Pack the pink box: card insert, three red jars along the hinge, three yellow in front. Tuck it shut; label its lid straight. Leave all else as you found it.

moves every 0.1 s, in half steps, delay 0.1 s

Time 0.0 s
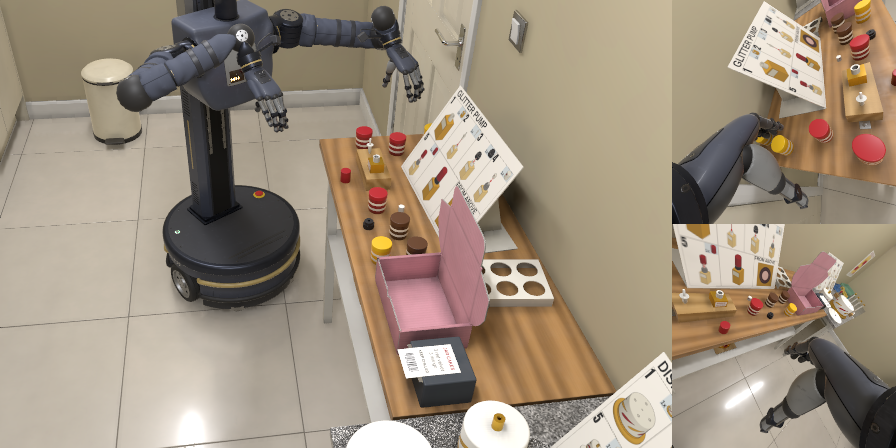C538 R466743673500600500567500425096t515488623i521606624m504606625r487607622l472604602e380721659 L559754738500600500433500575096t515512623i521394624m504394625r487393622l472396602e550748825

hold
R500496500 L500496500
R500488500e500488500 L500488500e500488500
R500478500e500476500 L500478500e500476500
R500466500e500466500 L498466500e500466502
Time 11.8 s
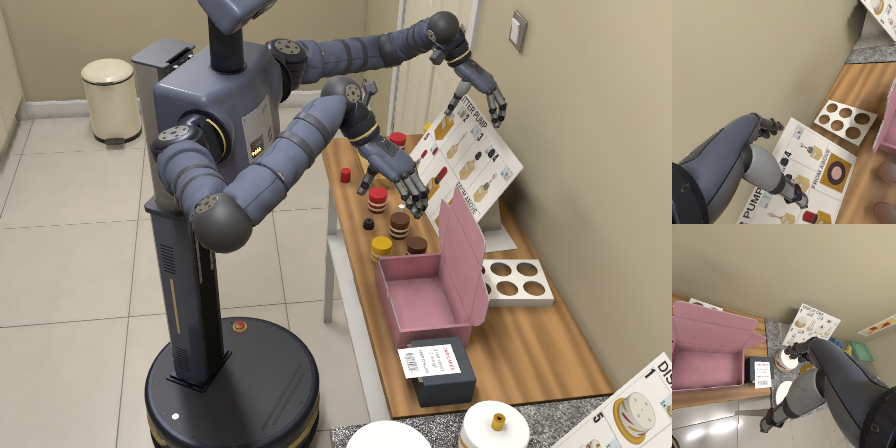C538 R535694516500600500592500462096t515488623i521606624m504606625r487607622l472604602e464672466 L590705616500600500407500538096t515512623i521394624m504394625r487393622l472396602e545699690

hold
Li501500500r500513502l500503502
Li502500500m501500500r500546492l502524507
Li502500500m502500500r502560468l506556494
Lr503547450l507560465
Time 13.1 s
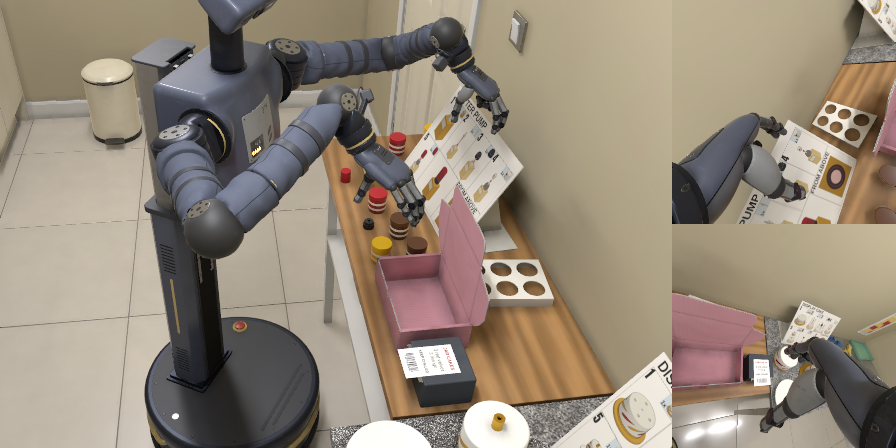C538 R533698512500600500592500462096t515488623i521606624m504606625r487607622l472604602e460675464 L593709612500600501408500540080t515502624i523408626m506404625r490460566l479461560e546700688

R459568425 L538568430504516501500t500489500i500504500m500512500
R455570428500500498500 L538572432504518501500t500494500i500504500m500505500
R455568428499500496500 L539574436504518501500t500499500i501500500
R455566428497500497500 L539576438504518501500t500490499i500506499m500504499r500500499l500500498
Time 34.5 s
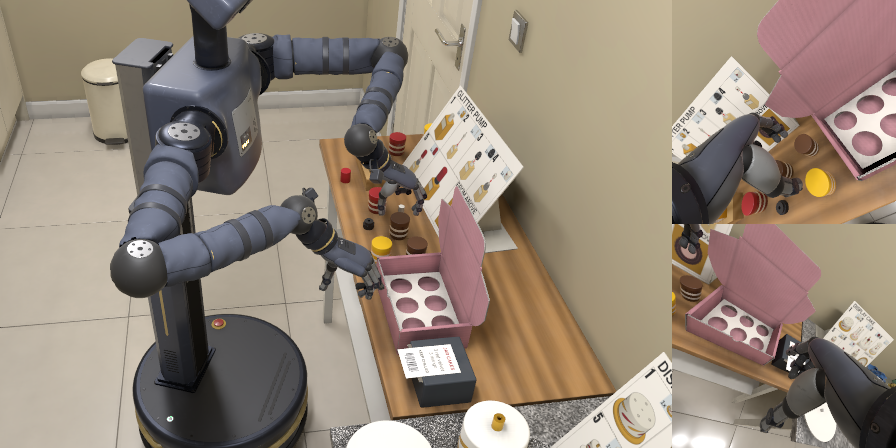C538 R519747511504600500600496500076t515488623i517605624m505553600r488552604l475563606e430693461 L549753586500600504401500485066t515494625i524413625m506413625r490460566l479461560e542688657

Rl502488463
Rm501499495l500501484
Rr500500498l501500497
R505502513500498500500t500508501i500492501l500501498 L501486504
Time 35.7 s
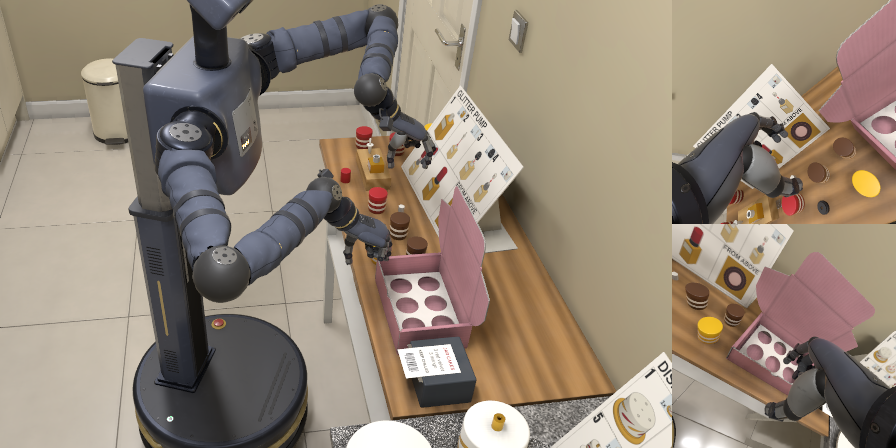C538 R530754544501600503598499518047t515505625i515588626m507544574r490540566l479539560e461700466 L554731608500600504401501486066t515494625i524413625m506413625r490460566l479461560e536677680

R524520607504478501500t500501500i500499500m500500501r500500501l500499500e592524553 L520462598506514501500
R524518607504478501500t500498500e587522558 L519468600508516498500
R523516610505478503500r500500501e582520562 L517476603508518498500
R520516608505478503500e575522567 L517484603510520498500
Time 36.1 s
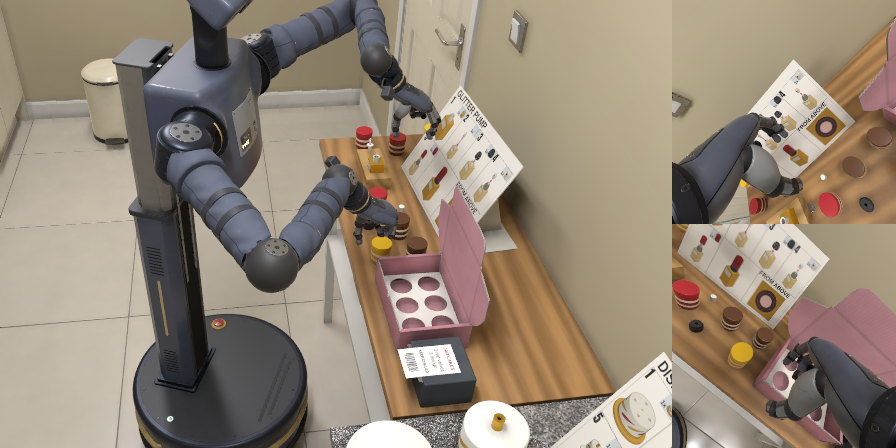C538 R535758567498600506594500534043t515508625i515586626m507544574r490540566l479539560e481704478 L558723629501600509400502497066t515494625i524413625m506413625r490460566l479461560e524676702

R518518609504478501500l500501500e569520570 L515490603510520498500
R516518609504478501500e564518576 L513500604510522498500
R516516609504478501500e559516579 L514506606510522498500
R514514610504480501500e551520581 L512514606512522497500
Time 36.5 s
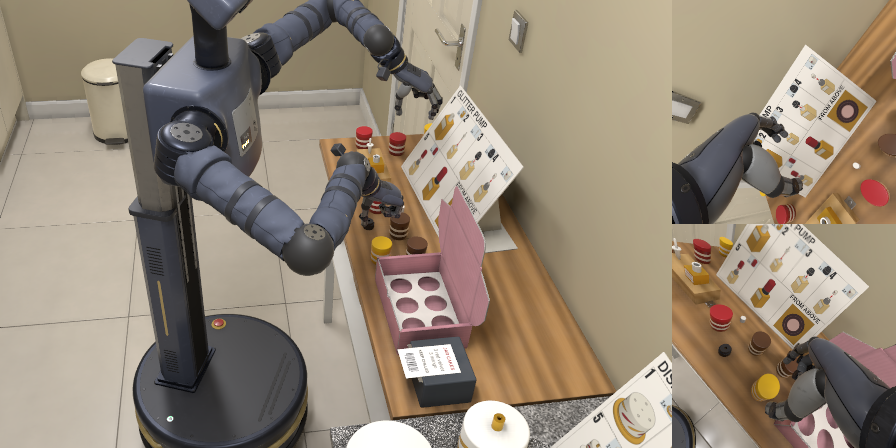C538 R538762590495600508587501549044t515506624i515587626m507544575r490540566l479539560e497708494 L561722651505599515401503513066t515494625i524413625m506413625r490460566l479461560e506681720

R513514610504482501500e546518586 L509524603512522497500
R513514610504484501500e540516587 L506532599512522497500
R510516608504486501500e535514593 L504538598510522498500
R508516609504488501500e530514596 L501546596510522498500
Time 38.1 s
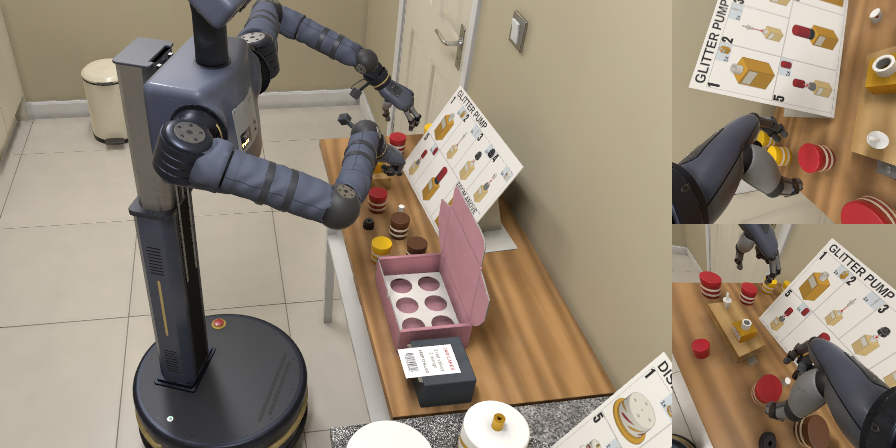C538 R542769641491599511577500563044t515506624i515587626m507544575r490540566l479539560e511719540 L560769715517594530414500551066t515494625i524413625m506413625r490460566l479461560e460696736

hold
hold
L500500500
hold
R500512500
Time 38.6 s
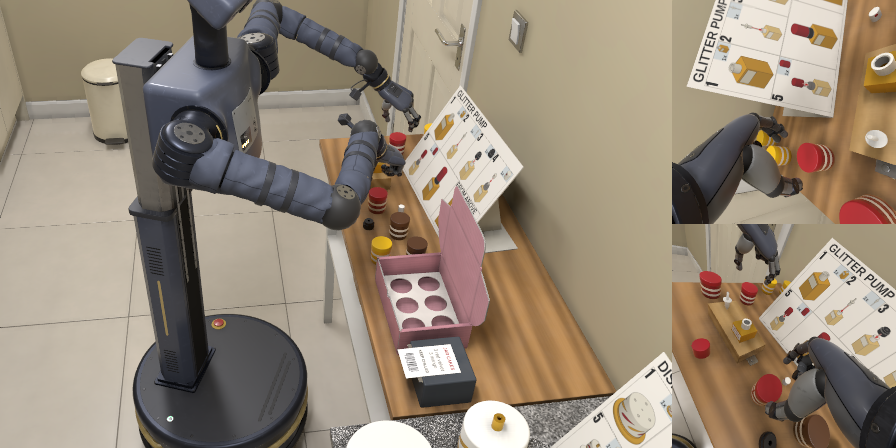C538 R542768641491599511577500563044t515506624i515587626m507544575r490540566l479539560e511719540 L560769715517594530414500551066t515494625i524413625m506413625r490460566l479461560e460696736

R502532500
R502544502
R502544502
R500538502e485536505
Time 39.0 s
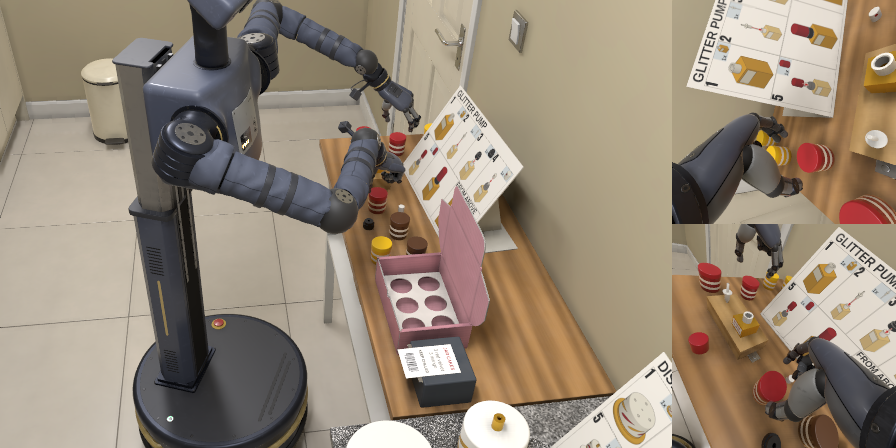C538 R542776641491599511577500563044t515506624i515587626m507544575r490540566l479539560e509723541 L560769715517594530414500551066t515494625i524413625m506413625r490460566l479461560e460696736

R500532500e483540506
R500524500e486528503
hold
hold
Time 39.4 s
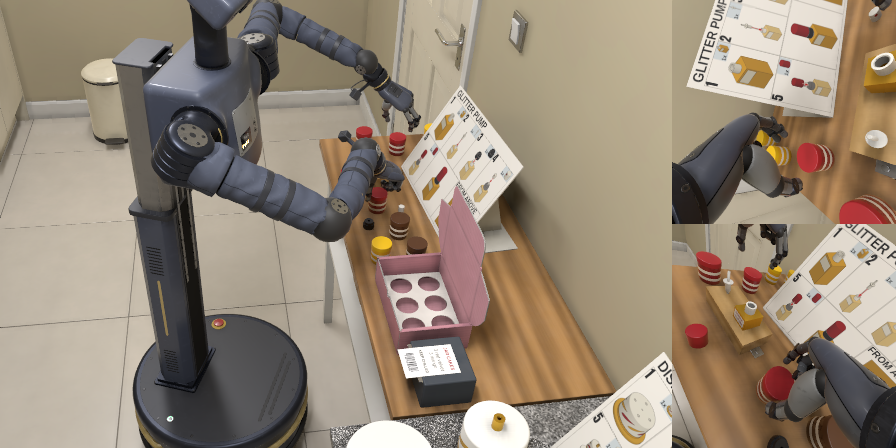C538 R542781641491599511577500563044t515506624i515587626m507544575r490540566l479539560e507729542 L560769715517594530414500551066t515494625i524413625m506413625r490460566l479461560e460696736

R500500498
Rt500508500i500492500
Rt500511500i500489500
Rt500511500i500489500
Rt500499500i500499500
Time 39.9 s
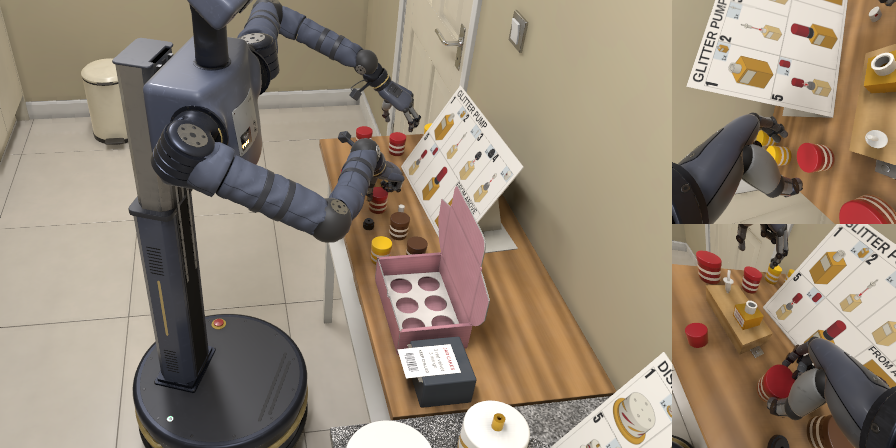C538 R542782641491599511577500563032t515514625i515579626m507544575r490540566l479539560e506729542 L560769715517594530414500551066t515494625i524413625m506413625r490460566l479461560e460696736

Rt500509498i501489498m500500498r500500498l500500499
Rt501522496i502477495m500500497r500500497l500500497
Rt502531493i503470492m500500497r500500497l501500497
Rm500500497r500500497
Rt503533492i504469491m500500497r500500497l501501498
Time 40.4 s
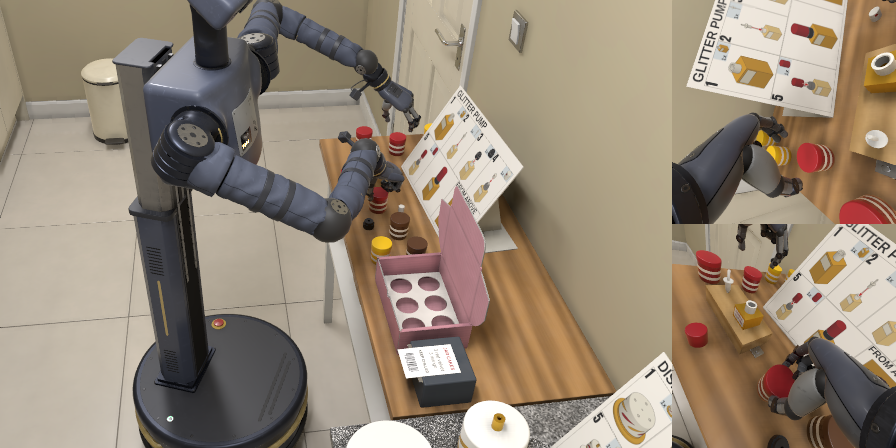C538 R542782641491599511577500563030t515515624i515576625m507544572r490540564l479539557e506729542 L560769715517594530414500551066t515494625i524413625m506413625r490460566l479461560e460696736

Rt503533491m500500497r500500497l500500498
Rm500500497r500500497l500500498
Rm500500497r500500497l500500498
hold
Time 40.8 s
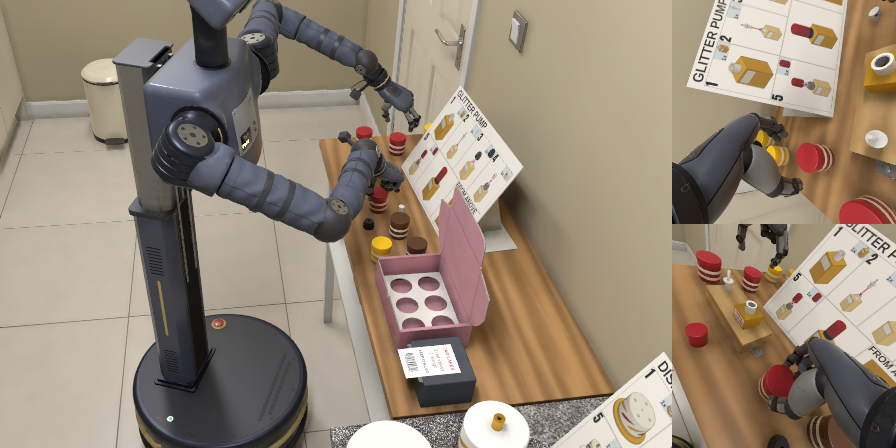C538 R542782641491599511577500563029t515516624i514576625m507544568r490540560l479540555e506729542 L560769715517594530414500551066t515494625i524413625m506413625r490460566l479461560e460696736

R500490500m500500497r500501498l500501498
R500472500
R498456492500502500500
R493450479500506500500t502532492m500501498r499501499l500501499
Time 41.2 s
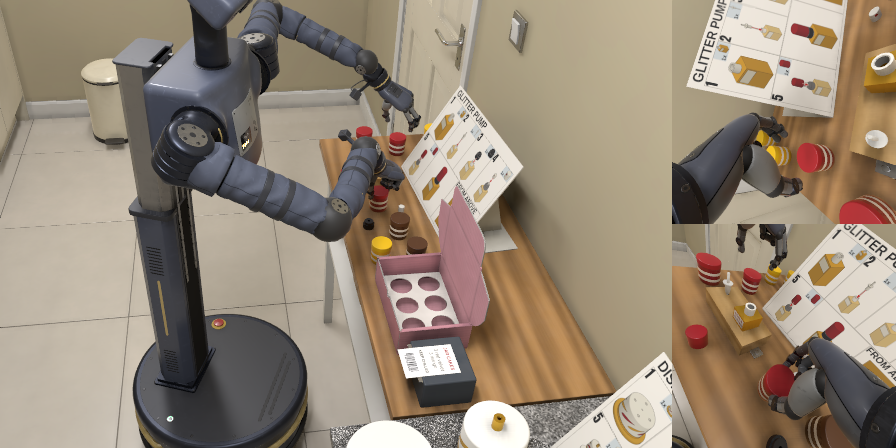C538 R542779641491599511577500563029t515516624i514576625m507544565r491541558l479541552e507728542 L560769715517594530414500551066t515494625i524413625m506413625r490460566l479461560e460696736

R492450455500512500500
R490450428500520500500e500482436
R490452410500526502500t502532491r500501499l500500499e495482425
R493454403500530502500e489486423
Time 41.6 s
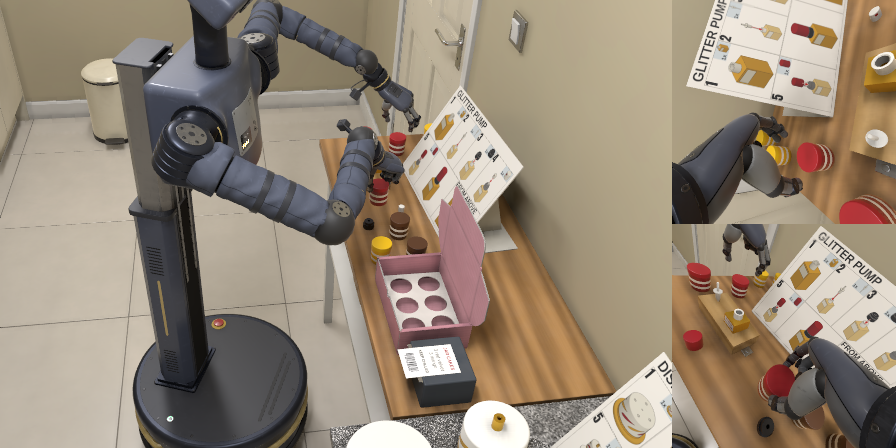C538 R541767630493599512584499554030t515516624i514576625m507545563r490541557l478542552e508724529 L560769715517594530414500551066t515494625i524413625m506413625r490460566l479461560e460696736

R496460400498534500500e485486423
R497466398498536500500
R502470399498536500500
R506476400500536502500
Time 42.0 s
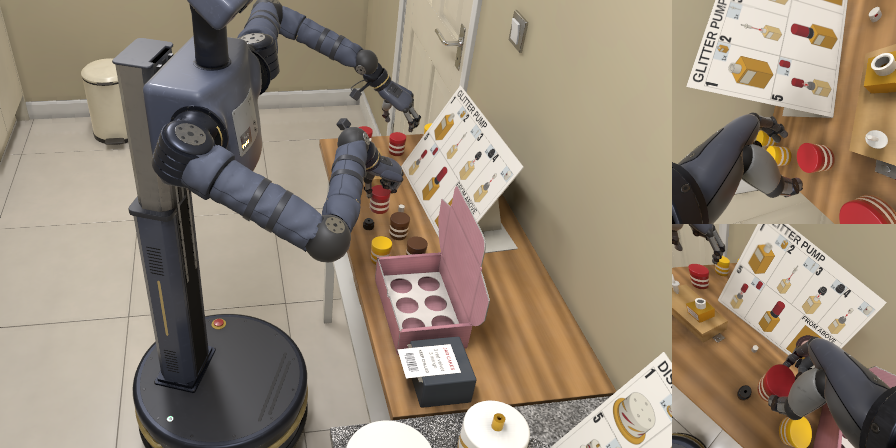C538 R540760611496599513594499535030t515516624i514576625m507545563r490542556l478542551e505722516 L560769715517594530414500551066t515494625i524413625m506413625r490460566l479461560e460696736

R511480401500536502500
R513486403498538500500e473488445
R516490406498538500500e475486452
R520492407500536500500
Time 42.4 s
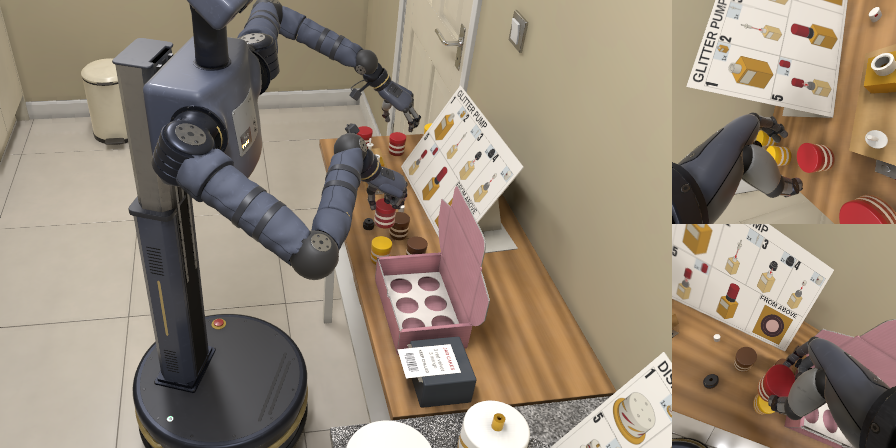C538 R542755590499599514600500508030t515516624i514576625m507545563r490542556l478542551e499720503 L560769715517594530414500551066t515494625i524413625m506413625r490460566l479461560e460696736

R524496408500536500500
R526502408498538500500
R529506409498538500500
R533510409500536500500e475492471
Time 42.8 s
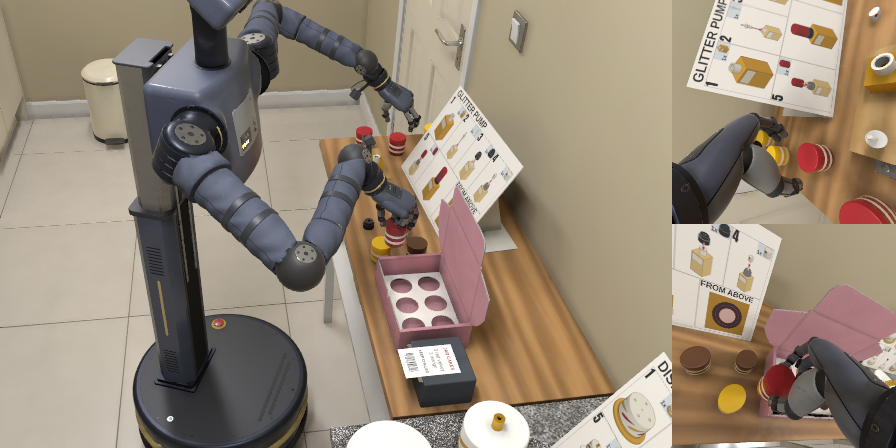C538 R548755571503599514598500481030t515516624i514576625m507545563r490542556l478542551e492720494 L560769715517594530414500551066t515494625i524413625m506413625r490460566l479461560e460696736

R537514410500536500500
R541518409500536500500
R543526410500536500500t501532491i505468490r500501500
R550530411498534500500
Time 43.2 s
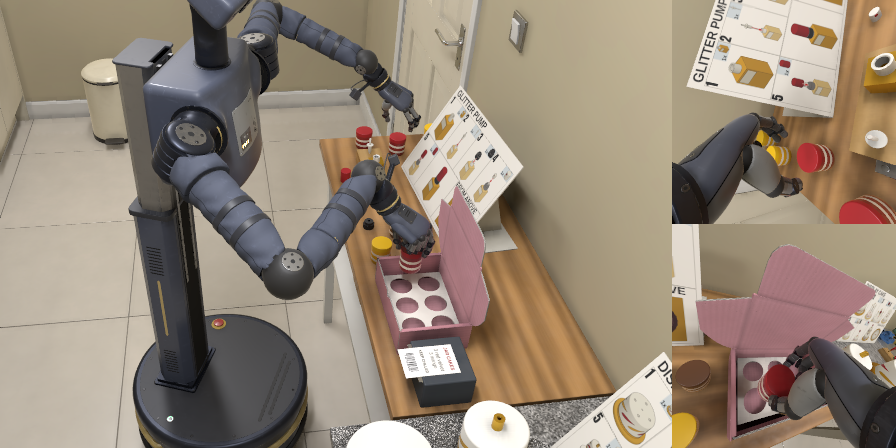C538 R556758551506599513589500455030t515516624i514576625m507545563r490542556l478542551e487719488 L560769715517594530414500551066t515494625i524413625m506413625r490460566l479461560e460696736

R553536416498532500500
R554540422500530500500e501506504
R547542436500524500500e506504507
R537538453500518498500
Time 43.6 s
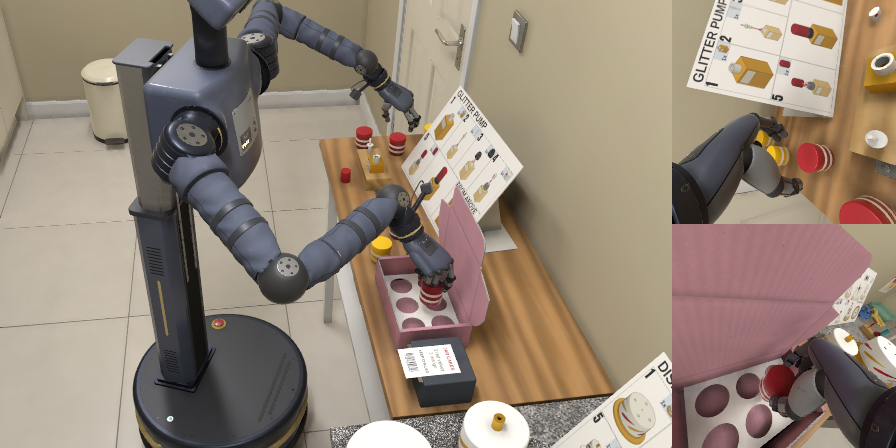C538 R567765533508599511576501435030t513516624i514576625m507545563r490543556l478542551e486721487 L560769715517594530414500551066t515494625i524413625m506413625r490460566l479461560e460696736

R523526474500510498500
R510512490
R503502497
hold
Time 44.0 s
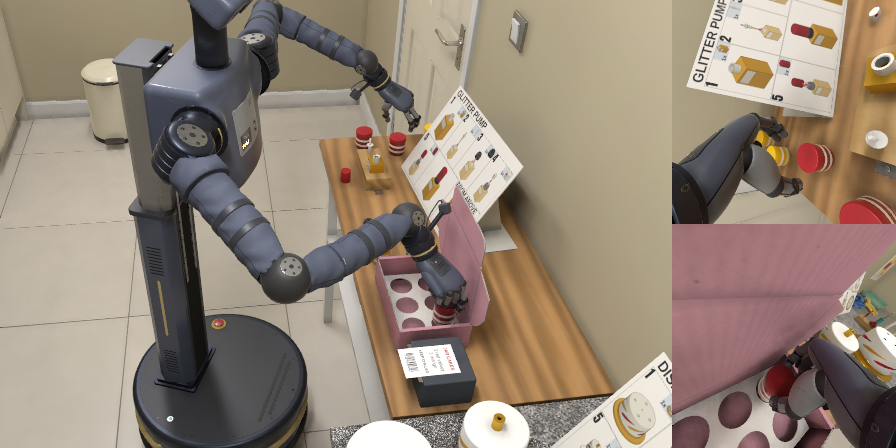C538 R573771526510599510570501429030t513516624i514576625m507545563r490543556l478542551e487722489 L560769715517594530414500551066t515494625i524413625m506413625r490460566l479461560e460696736

R500500500498502500500
hold
R500498500500500500500
hold
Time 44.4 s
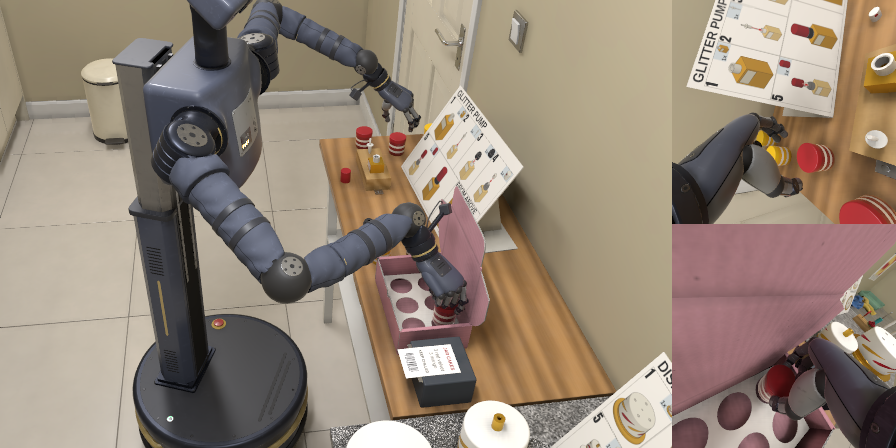C538 R573772526510599509570500428030t513516624i514576625m507545563r490543556l478542551e487722489 L560769715517594530414500551066t515494625i524413625m506413625r490460566l479461560e460696736

R498500500
R498506498
R499514496
R500524498
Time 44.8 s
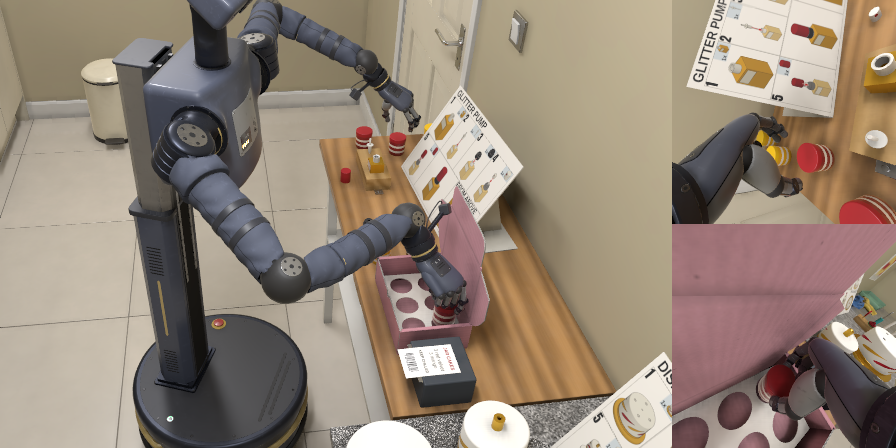C538 R573772526510599510570500429030t513516624i514576625m507545563r490543556l478542551e486723489 L560769715517594530414500551066t515494625i524413625m506413625r490460566l479461560e460696736

R500532500
R500534500
R500532500
R498522500
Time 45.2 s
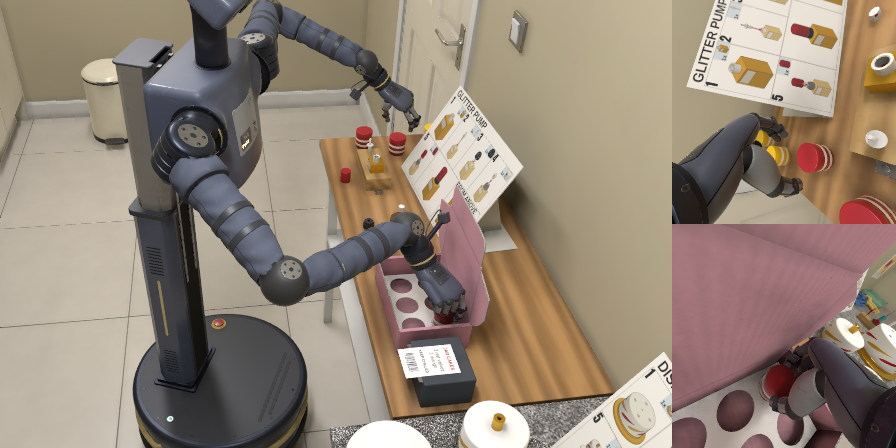C538 R573779526510599510570500428030t513516624i514576625m507545563r490543556l478542551e486726490 L560769715517594530414500551066t515494625i524413625m506413625r490460566l479461560e460696736

hold
hold
hold
Rt504532492
Lt500502500i499497501m499505499
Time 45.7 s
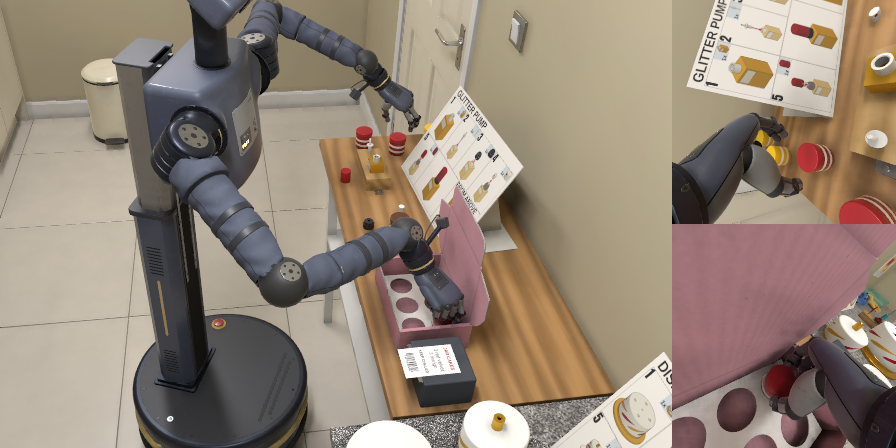C538 R573781526510599510570500429030t513516624i514576625m507545563r490543556l478542551e486726491 L560769715517594530414500551066t515494625i524413625m506413625r490460566l479461560e460696736

Lt500507500i497491501m499522490
Lt500514499i494486499m499536472
Lt500515499i493487498m500535460
Lt500511499i495491498m501519463
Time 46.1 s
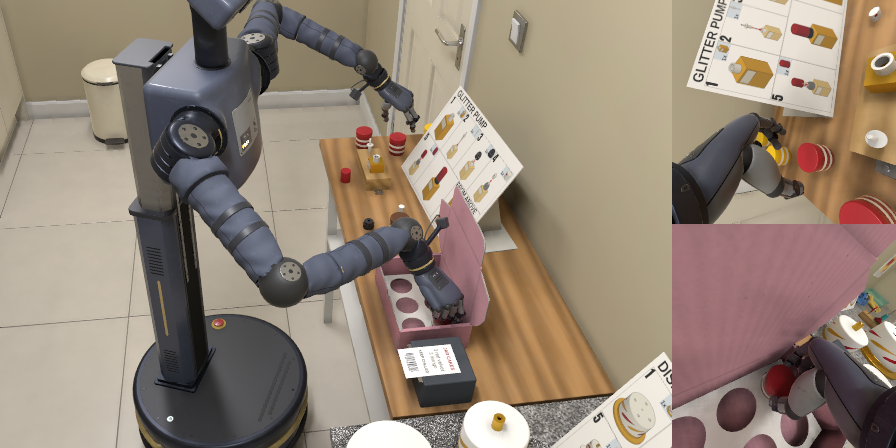C538 R573781526510599510570500429030t514516624i514576625m507545563r490543556l478542551e486726491 L560769715517594530414500551066t515501625i520403626m505437613r490460566l479461560e460696736

hold
hold
Lt500501500m500501497
hold
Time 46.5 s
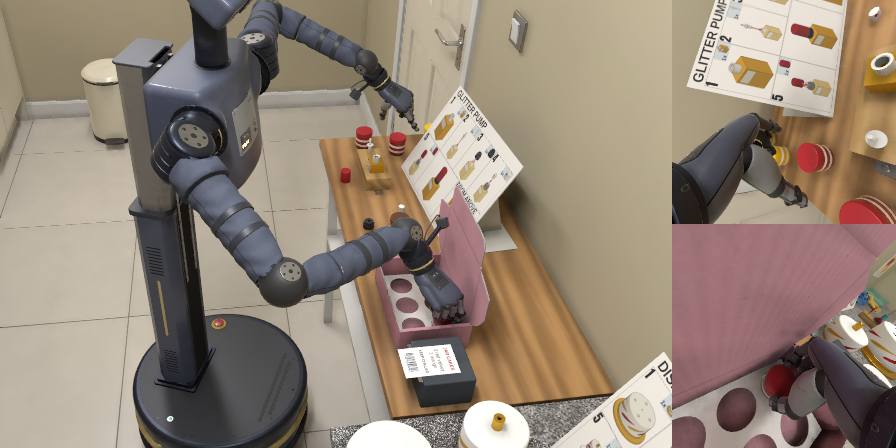C538 R573781526510599510570500429030t514516624i514576625m507545563r490543556l478542551e486726491 L560769715517594530414500551071t515512623i516396624m506456576r490460566l479461560e460696736

hold
hold
Rt502525494i504476494
Rt500508499i501492499
Rt500499500i500501500
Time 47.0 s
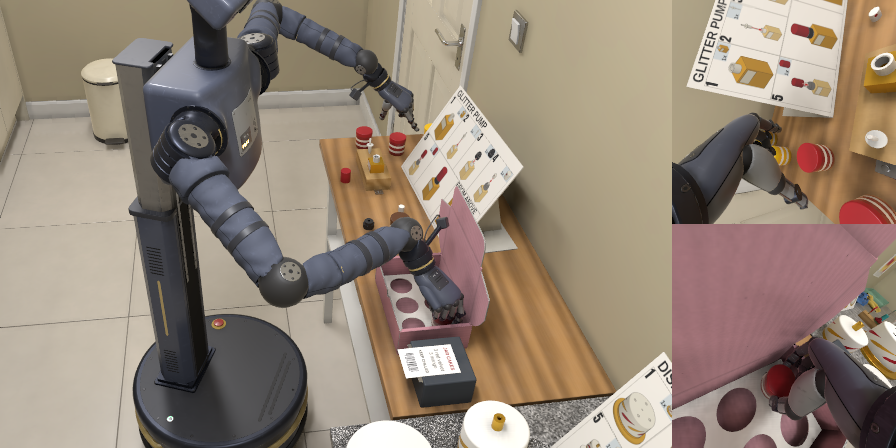C538 R573781526510599510570500429030t514516624i515576625m507545563r490543556l478542551e486726491 L560769715517594530414500551071t515512623i516396624m506457575r490460566l479461560e460696736

Rt500498500i499502500
Rt500497500i499503500
Rt500496500i500503500
Rt501494500i501506500m500499505r500499502l500499504
Rt501497500i501503500m500499506r500498506l500499503
Rm500500506r500499504l501498506
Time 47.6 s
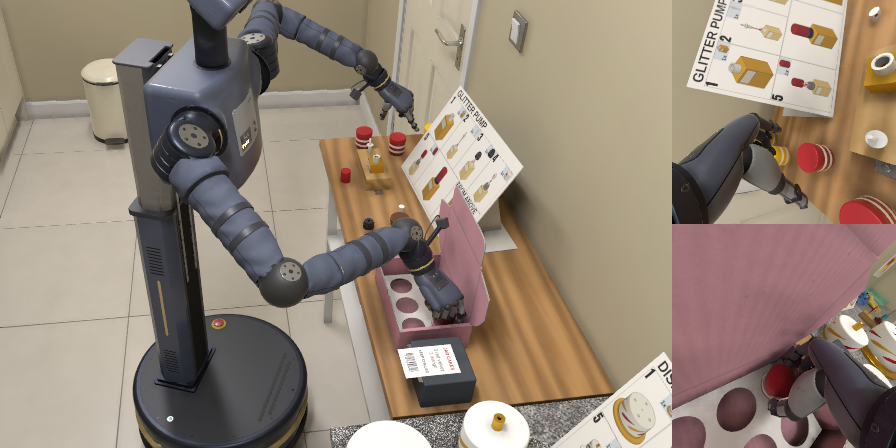C538 R573781526510599510570500429038t514510624i514582625m507545564r490543557l478541552e486726491 L560769715517594530414500551071t515512623i516396624m506457575r490460566l479461560e460696736

Rt501501500m500500506l501500503
R500496500m500499505r500500502l500500503 Lt500496501i499504501
R500476500t500501500l500500502 Lt500489501i499512501
R498456498m500500502r500500502 Lt500489501i500512501
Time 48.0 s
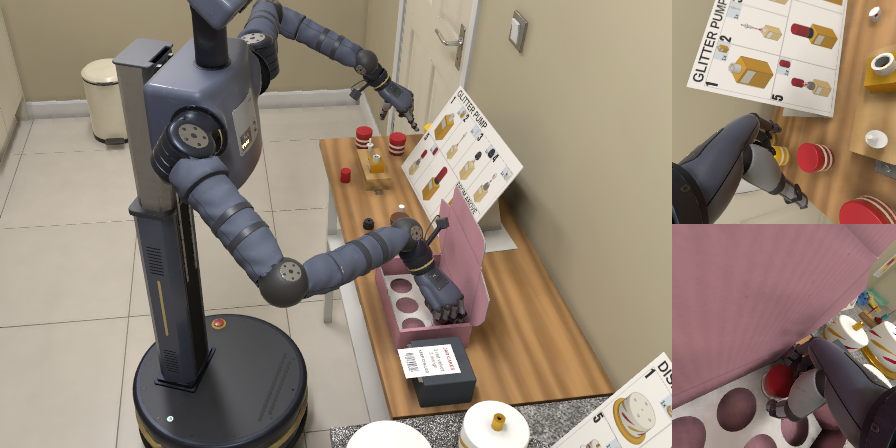C538 R573780526510599510570500429039t515510624i514583625m507543573r490541562l478540557e486726490 L560769715517594530414500551067t515510624i515399625m506457575r490460566l479461560e460696736

R479450490500498500500r500500502e488474474 Lt500487500i500509499
R456456477498496500500r500500502l501500501 Lt500497500i500499500r500500499
R434458462496492501500r500500502 Lt500492500i500506500m500500498r500499498l500500499
R420456453495488503500 Lt500498500i500502500m500499500r499500500l500499500
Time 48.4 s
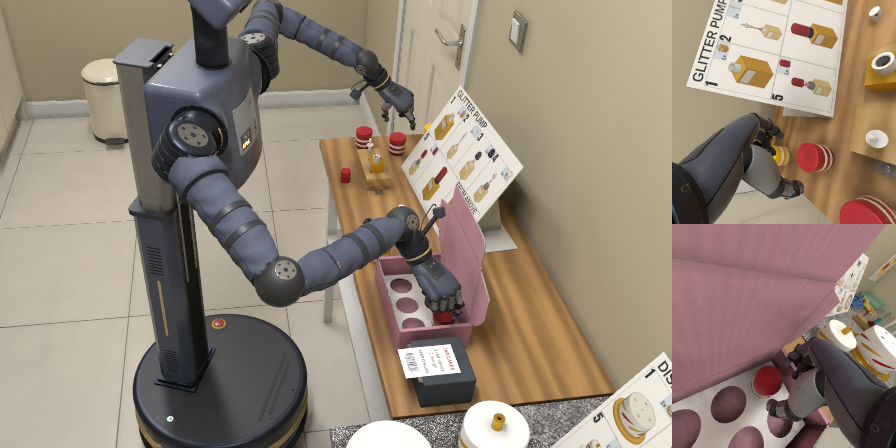C538 R569772524510599509571499430039t515510624i514583625m507544574r490541564l478540558e483722485 L560769715517594530414500551049t515497624i515409625m506457575r490460566l479461560e460696736

R412456446493484504500r500499501l500499501 Lt500494500i500506500m500500499r499500500l500500499
R413458444493484504500r500499501 Lt500499500i500500499m500500501r500500501l500500501
R415458439493484504500e405452443 Lt500496500i500503500m501500500l500501500
R416460437493482504500e398446449 Lt500501500i500499500
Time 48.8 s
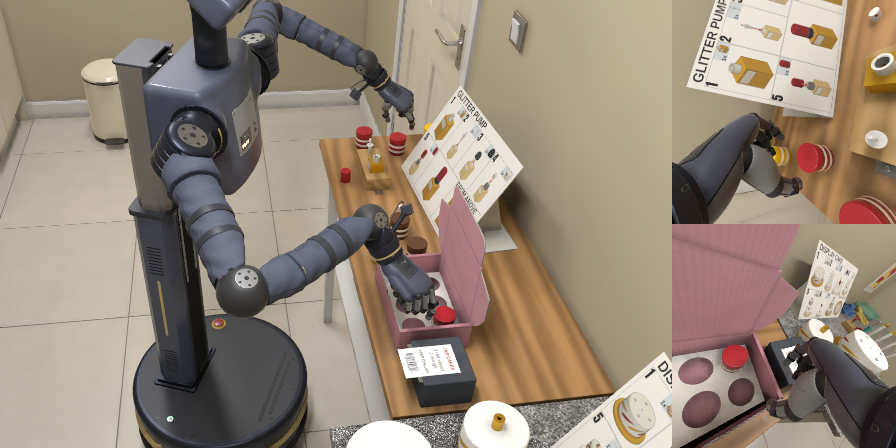C538 R551762512508600505578497437039t515510624i514583625m507544574r490540566l479539560e466715472 L560769715517594530414500551042t515493624i515414625m506457574r490460566l479461559e460696736

R417462433493482504500
R419464432493484504500 Li500498500
R423464429495486503500
R422466427495488503500
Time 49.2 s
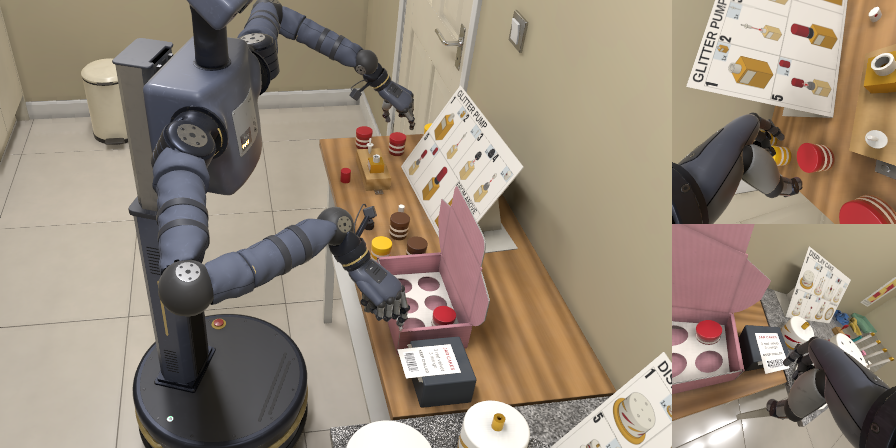C538 R534754498506600500585495447039t515510624i514583625m507544574r490540566l479539560e444704463 L560769715517594530414500551043t515493624i515413625m507456574r490460566l478461559e460696736

R424468425
R428472424498498500500
R442478435
R460484452
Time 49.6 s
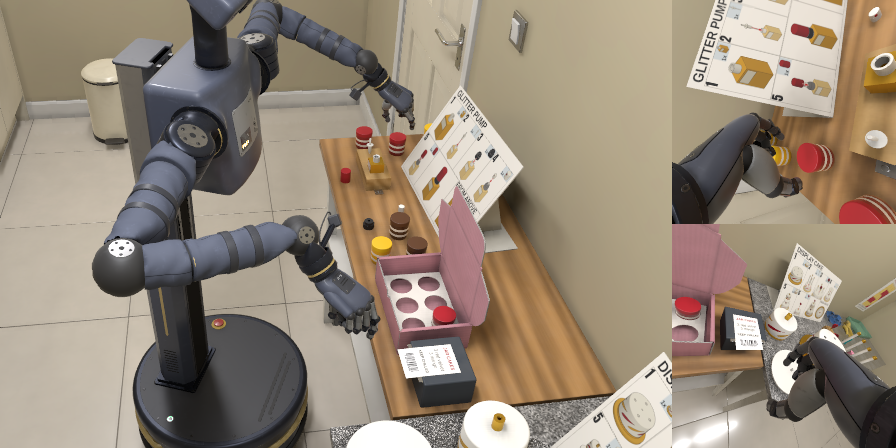C538 R517747482505600497588495452039t515510624i514583625m507544574r490540566l479539560e419692462 L560769715517594530414500551044t515493624i515413625m507456574r490460566l478461559e460696736

R479492472 L502500500500502500500
hold
L500502500500500500500
hold
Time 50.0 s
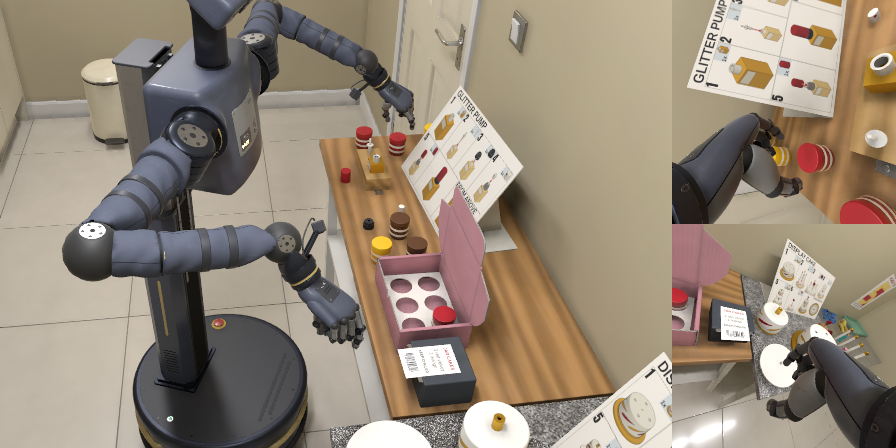C538 R512745475505600497588495452039t515510624i514583625m507544574r490540566l479539560e411688464 L560768715517594530414500551044t515493624i515413625m507456574r490460566l478461559e460696736

hold
hold
L500520500
L500542500
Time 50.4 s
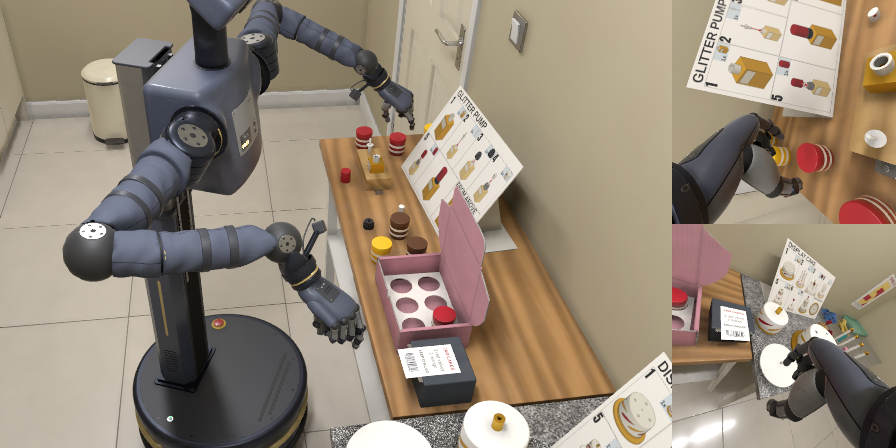C538 R512745475505600497588495452039t515510624i514583625m507544574r490540566l479539560e411688464 L560769715517594530414500551044t515493624i515413625m507456574r490460566l478461559e460696736

R500500500 L500548502
L500540502
L500534500
L498530498
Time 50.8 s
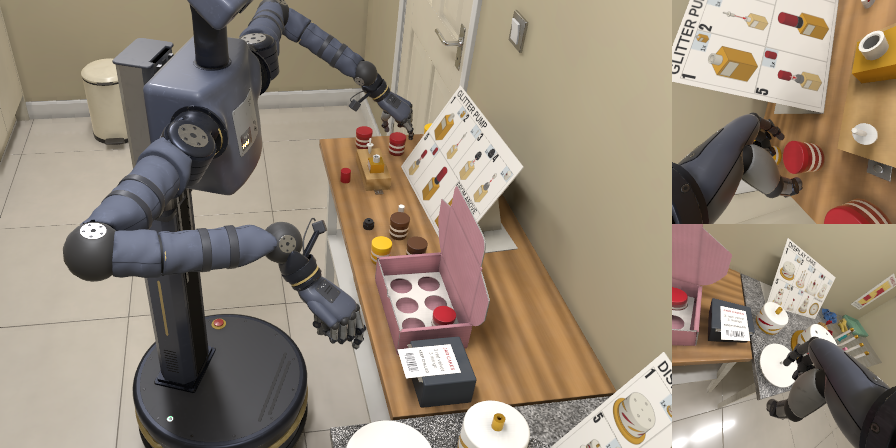C538 R512745475505600497588495452039t515510624i514583625m507544574r490540566l479539560e411688464 L560779715517594530414500551044t515493624i515413625m507456574r490460566l478461559e465695736

L498518500e514496499
Le508492500
L500500500
Lt500496500i500504500
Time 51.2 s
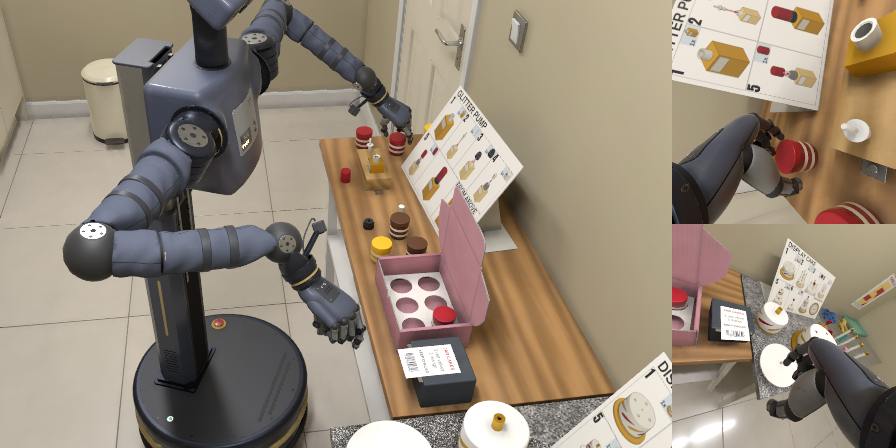C538 R512745475505600497588495452039t515510624i514583625m507544574r490540566l479539560e411688464 L560782715517594530414500551044t515493624i515413625m507456574r490460566l478461559e466694735

Lt500489500i500512500
Lt500489500
Lt500490500i500512500
Lt500502500i500502500
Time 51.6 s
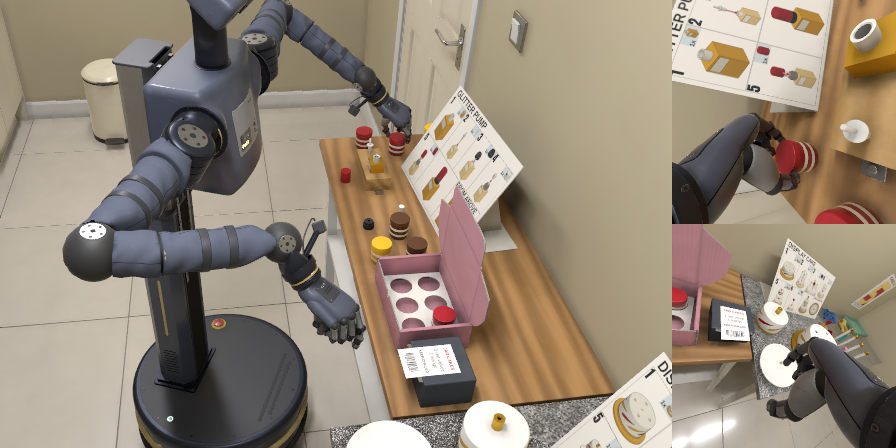C538 R512745475505600497588495452039t515510624i514583625m507544574r490540566l479539560e411688464 L560782715517594530414500551031t515485625i514423626m507456574r490460566l478461559e467694735

Lt501490499i502512498m499500499r500500499l501499499
Lt502477495i503523494m500500497r500500497l501499498
Lt503468492i504530491l501500497
Lm500500497r500500497l501500497
Lt503467491i504531490m500500497r500500497
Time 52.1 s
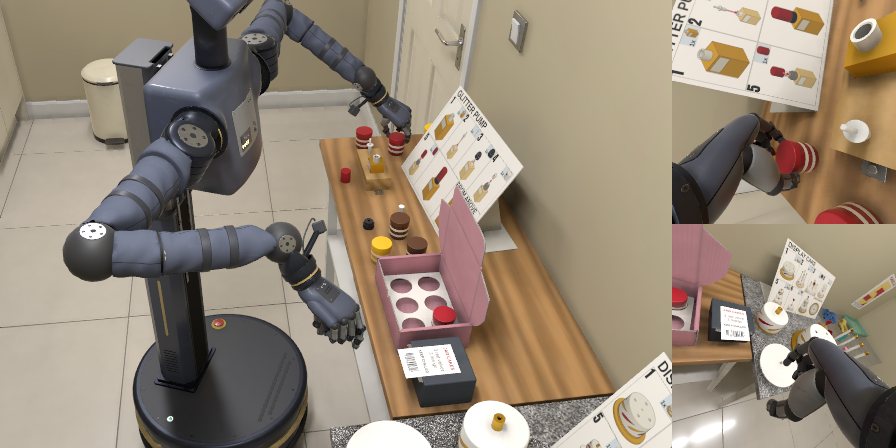C538 R512745475505600497588495452039t515510624i514583625m507544574r490540566l479539560e411688464 L560782715517594530414500551029t515485624i516425625m507456571r490460563l479461557e467694735

Lm500500497r500500497l500500498
Lm500500497r500500497l500500498
hold
L500496500m500500497r500499497l500499498
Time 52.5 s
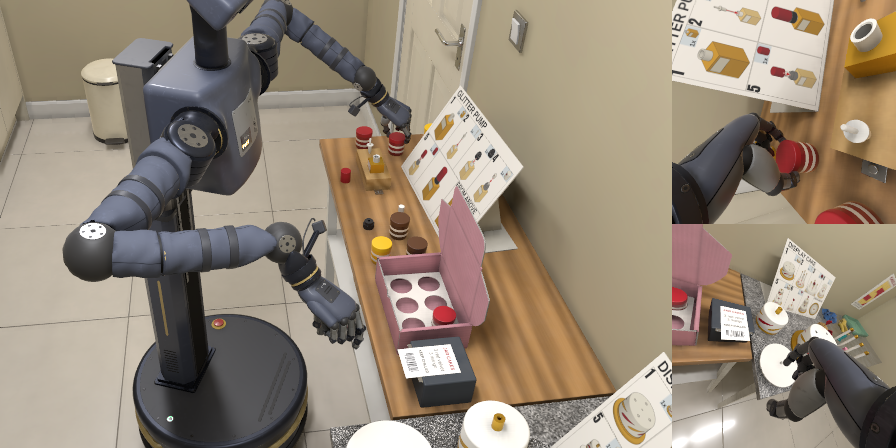C538 R512745475505600497588495452039t515510624i514583625m507544574r490540566l479539560e411688464 L560782715517594530414500551029t515484624i517424625m506456567r491460560l479461554e467694735

L500480500
L500462498m500500497l500499498
L499448488m500499498r499499498
L498442472
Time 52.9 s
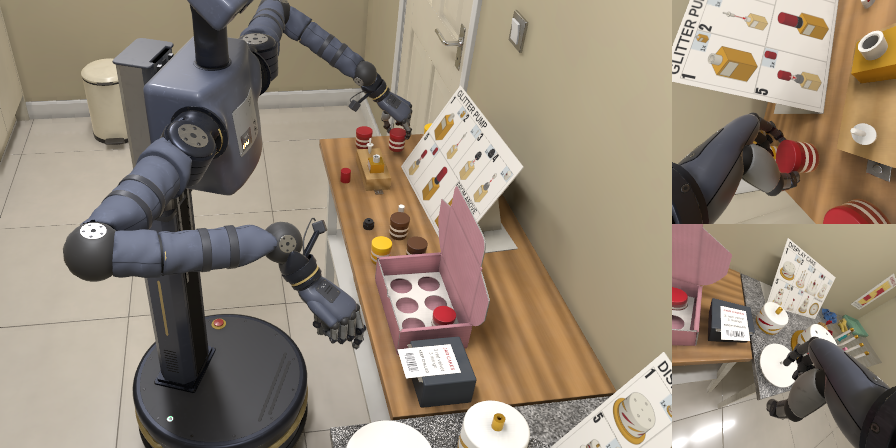C538 R512745475505600497588495452039t515510624i514583625m507544574r490540566l479539560e411688464 L560776715517594530414500551029t515484624i517424625m506456564r491459557l479460552e465694736

L495444444
L494450417m500499499r500498499l500499500e502508500
L494458401e522510497
L493466395
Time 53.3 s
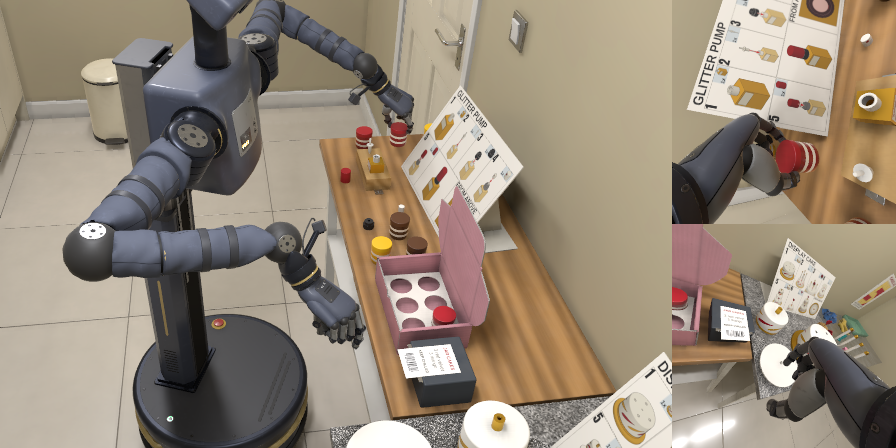C538 R512745475505600497588495452039t515510624i514583625m507544574r490540566l479539560e411688464 L559765701517594530414500551030t515484624i517424625m506455563r490457556l478459551e462694736

L494472393500502500500
L494476393
L494480391t504468491
L494482391
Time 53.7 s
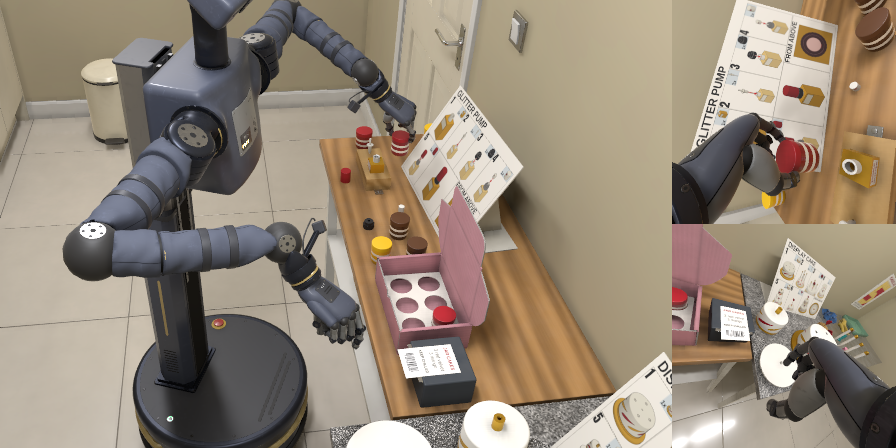C538 R512745475505600497588495452039t515510624i514583625m507544574r490540566l479539560e411687464 L558759678518594530414500552030t515484624i517424625m506455562r490457556l478458551e473694735

L496484390
L496484390
Re500500502 L496488390500502500500e612480442
L496488390e611476430
